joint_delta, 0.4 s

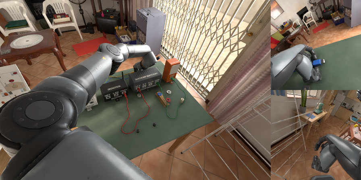R joints 92 85 -79 123 -92 115 -8, 414 -269 283, 28 -2 -96, -40 -91 -9, 7, tips 17 30 107, 25 63 109, 6 44 75, -13 40 67. L joints 71 41 -100 31 -106 59 -78, 703 405 -2, 11 -3 -99, -18 -98 1, 14, tips 17 -25 107, 26 -66 109, 6 -44 75, -13 -40 67. Torso joints 664. Base. Head 35 50. Camera 111 43 614, 53 37 -77, 57 -82 0

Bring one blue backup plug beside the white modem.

R501496500497500501500501t500500500i500500500m500500500r500500500 L495494500490500497497493t500496500i499507501m500500500r500500500 B500500500
